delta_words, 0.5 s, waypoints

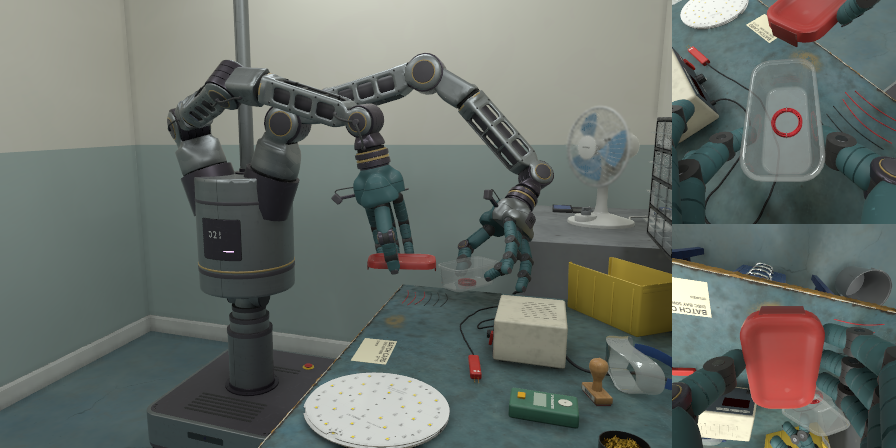R 142 334 1343, 21 98 -2, 14 -1 99, 91, tips 0 -62 232, 37 57 234, 0 57 235, -37 57 235. L 372 391 1405, -58 66 -47, -54 11 83, 71, tips 0 51 232, 37 -124 233, 0 -48 234, -37 -124 232. Camera 1257, 0 18 98, 100 1 0

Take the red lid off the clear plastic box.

R right 32 down 73 away 3 cw 12 close 15t500534493i500483497m500483497r500483497 L right 65 up 58 away 11 ccw 30 close 15t500475493m500539488r500500500
